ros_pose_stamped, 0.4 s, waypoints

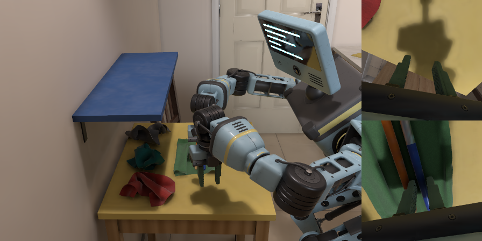R 577 35 21, 0 1 -100, -100 -3 0, 19. L 557 260 72, 1 1 -100, -96 -26 -1, 40. Base. Camera 561 1156 715, 8 -90 -44, -100 -6 -5
right_pose: {position: {x: 0.5768, y: 0.0352, z: 0.0210}, orientation: {x: -0.718, y: 0.696, z: 0.001, w: 0.004}}
right_gripper: {position: 0.0191}
left_pose: {position: {x: 0.5575, y: 0.2600, z: 0.0719}, orientation: {x: -0.795, y: 0.607, z: 0.000, w: 0.006}}
left_gripper: {position: 0.0395}
base: {forward: 0.0000, left: 0.0000, turn_left: 0.000}

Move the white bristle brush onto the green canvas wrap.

right_pose: {position: {x: 0.5465, y: 0.0314, z: 0.0483}, orientation: {x: -0.723, y: 0.691, z: 0.000, w: 0.005}}
right_gripper: {position: 0.0231}
left_pose: {position: {x: 0.5574, y: 0.2599, z: 0.0720}, orientation: {x: -0.795, y: 0.607, z: 0.000, w: 0.006}}
